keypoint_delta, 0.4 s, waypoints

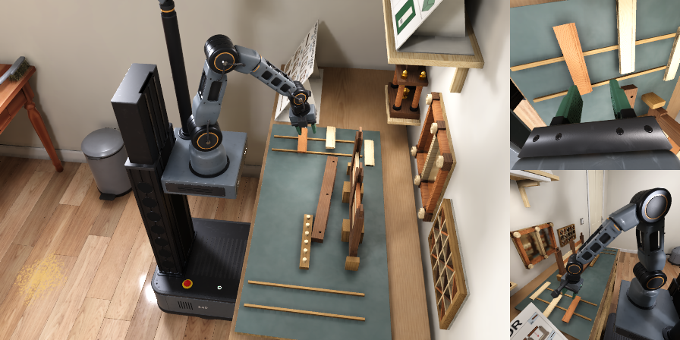R 165 1211 1392, 25 97 7, 96 -24 -11, 46. Base. Camera 1322, -2 72 70, 100 3 0

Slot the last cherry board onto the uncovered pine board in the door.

R517535526439493484444524484 B500500500
